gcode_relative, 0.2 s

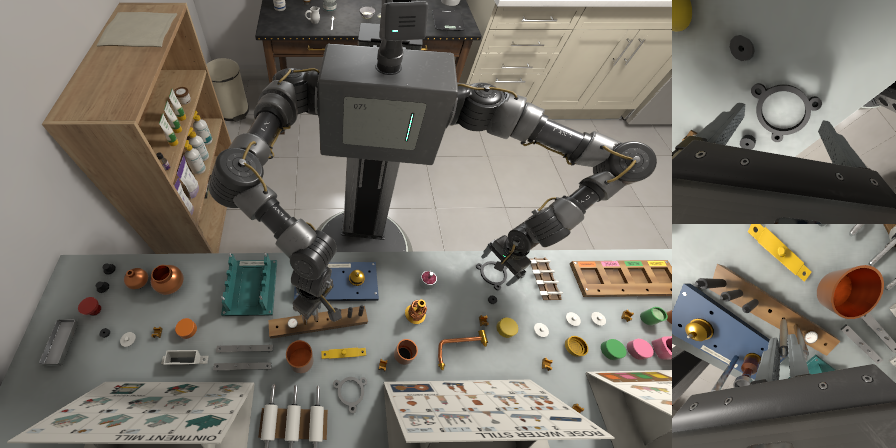R 581 -132 140, 0 0 -100, 87 -49 0, 13. L 344 433 44, 0 0 -100, -80 -60 0, 104. Base. Camera 911 -43 1090, -54 -6 -84, -12 99 1

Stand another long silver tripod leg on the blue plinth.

T1 G91 G1 X-11.6 Y-4.6 Z32.5 A0.0 B0.0 C0.8 S0.0
